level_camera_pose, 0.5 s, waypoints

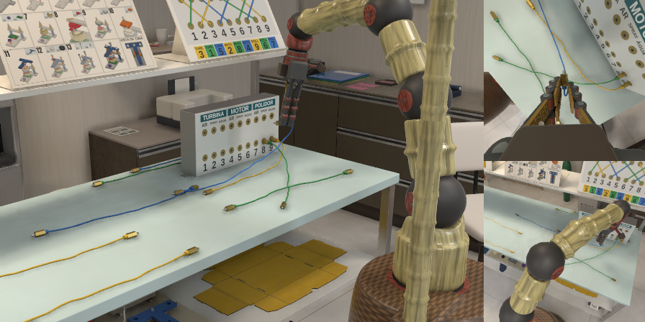R 133 467 1883, -15 99 -4, -24 1 97, 13. Base. Camera 1467, 0 30 95, 100 0 0
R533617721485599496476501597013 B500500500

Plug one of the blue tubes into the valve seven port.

R532626735484599502514500599000 B500499500
